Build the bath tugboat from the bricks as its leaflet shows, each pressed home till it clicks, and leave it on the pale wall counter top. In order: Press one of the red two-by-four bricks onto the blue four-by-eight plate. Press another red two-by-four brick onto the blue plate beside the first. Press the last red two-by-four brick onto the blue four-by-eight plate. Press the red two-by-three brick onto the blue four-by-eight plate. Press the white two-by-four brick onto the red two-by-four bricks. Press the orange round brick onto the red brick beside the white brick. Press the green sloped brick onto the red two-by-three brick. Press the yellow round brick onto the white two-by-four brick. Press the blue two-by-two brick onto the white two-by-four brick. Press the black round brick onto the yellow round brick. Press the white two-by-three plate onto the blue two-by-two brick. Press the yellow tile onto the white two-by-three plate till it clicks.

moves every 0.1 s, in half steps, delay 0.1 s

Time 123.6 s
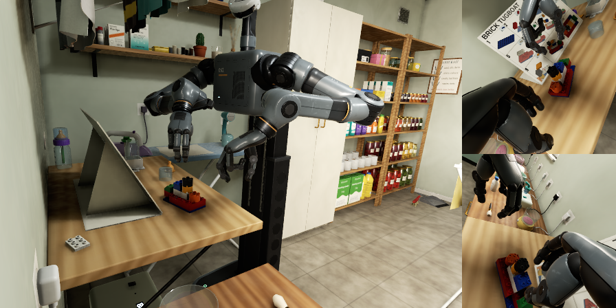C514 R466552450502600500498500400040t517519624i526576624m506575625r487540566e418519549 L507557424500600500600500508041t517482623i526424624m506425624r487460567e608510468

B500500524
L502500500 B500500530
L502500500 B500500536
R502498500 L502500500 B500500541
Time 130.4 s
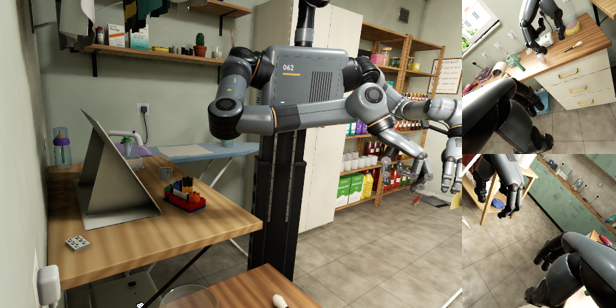C514 R600552403501600501577500436040t517519624i526576624m506575625r487540566e489519431 L646557419500600501557500583041t517482623i526424624m506425624r487460567e676510522

B500500420
B500500423
B500500427
B500500431
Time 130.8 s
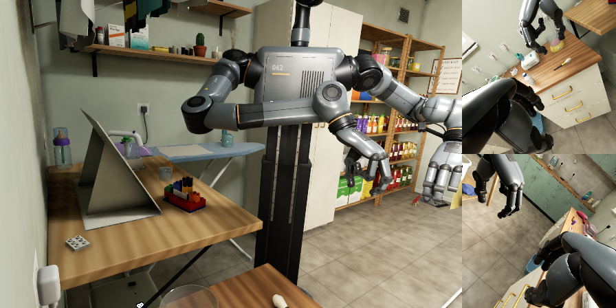C514 R573552397502600501559500420040t517519624i526576624m506575625r487540566e472519450 L622557401500600501575500567041t517482623i526424624m506425624r487460567e675510494

B500500435
B500500440
B500500446
B500500453
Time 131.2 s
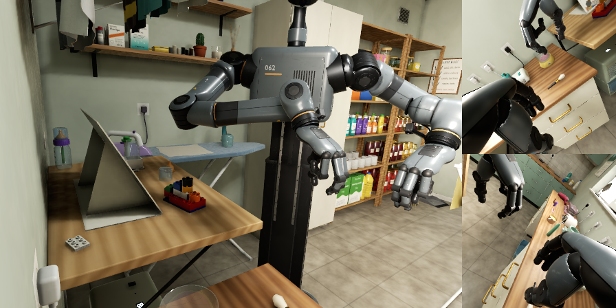C514 R551552396502600501543500410040t517519624i526576624m506575625r487540566e462519467 L599557391500600501586500551041t517482623i526424624m506425624r487460567e670510473

R502498500 B500500460
B500500466
L502500502 B500500474
B500500481
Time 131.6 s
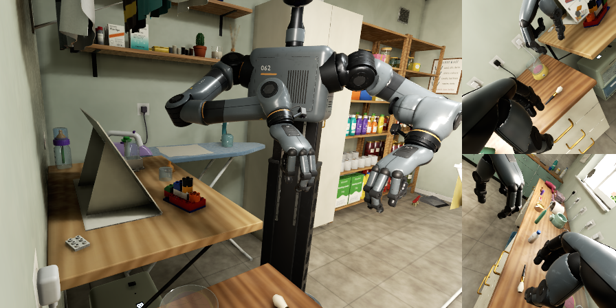C514 R537551398502600500532500405040t517519624i526576624m506575625r487540566e458519478 L584557387500600500592500540041t517482623i526424624m506425624r487460567e665510461

R502500500 L502500500 B500500489
L502500500
hold
R502500502
